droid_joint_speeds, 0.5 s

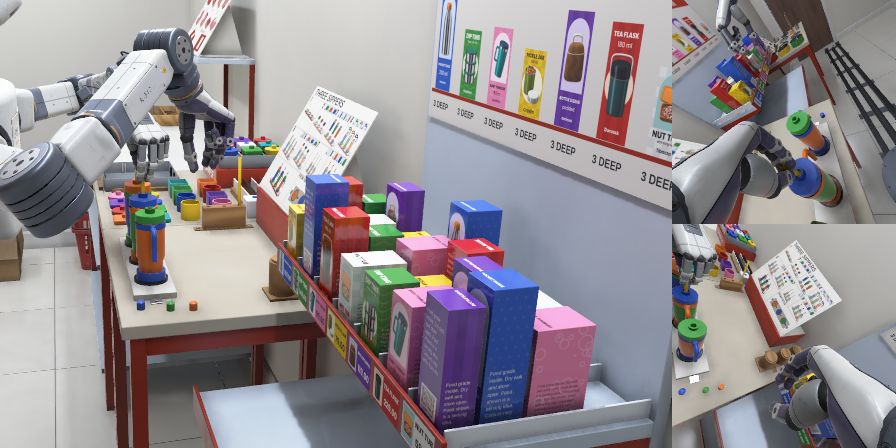R joints 100 71 -65 119 103 -82 12, 443 -249 1164, 0 0 -100, 77 64 0, 24, tips 15 27 125, 24 66 125, 6 66 125, -10 40 66, -21 39 59. L joints 89 60 -72 135 98 -62 8, 371 94 1057, 0 -7 -100, -34 94 -6, 0, tips 15 -39 124, 24 -52 125, 6 -50 125, -10 -41 61, -22 -40 56. Torso joints 668. Base. Camera 228 -1577 1471, 32 90 -29, 95 -32 5

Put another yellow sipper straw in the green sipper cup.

[0.00, 0.00, 0.00, 0.00, 0.00, 0.00, 0.00, 0.75, 0.000, 0.000, 0.000, 0.000, 0.000, 0.000, 0.000, 0.000, 0.000, 0.000, 0.000, 0.000, 0.000, 0.000, 0.000, -0.05, 0.01, -0.03, 0.01, -0.06, 0.03, -0.01, 1.00, 0.000, 0.000, 0.000, 0.000, 0.000, 0.000, 0.000, 0.000, 0.000, 0.000, 0.000, 0.000, 0.000, 0.000, 0.000, 0.000, 0.000, 0.000, 0.000]
